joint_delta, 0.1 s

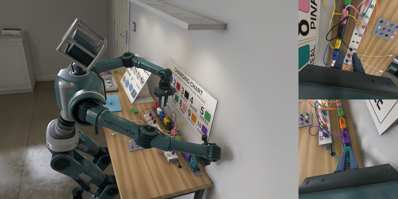R joints 80 46 -90 25 -48 92 -115, 563 -425 76, 8 64 -76, 100 -1 9, 11. L joints 105 1 -101 64 -71 87 -25, 511 -40 184, 0 -1 -100, -100 -7 0, 26. Torso joints 306. Base. Camera 0 -1180 910, 30 82 -49, 95 -31 6

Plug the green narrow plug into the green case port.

R493493498491497498495489 L499498500495500501498500
